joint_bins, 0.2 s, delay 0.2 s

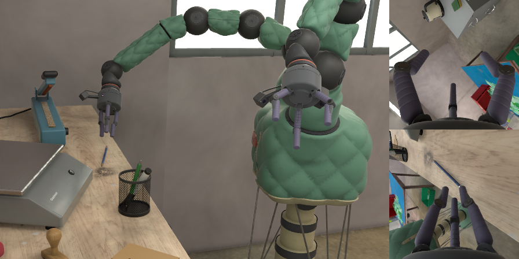R joints 4 64 13 52 31 59 96, 675 -17 935, -3 72 -70, 88 -31 -36, 26. L joints 61 -32 37 112 62 -24 33, 201 684 1192, 12 81 -57, -9 -57 -82, 102. Torso joints 307. Camera 445 1702 1516, -3 -95 -31, -100 2 5

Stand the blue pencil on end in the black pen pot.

128 127 128 129 128 128 128 65 128 128 128 128 128 128 128 254 128
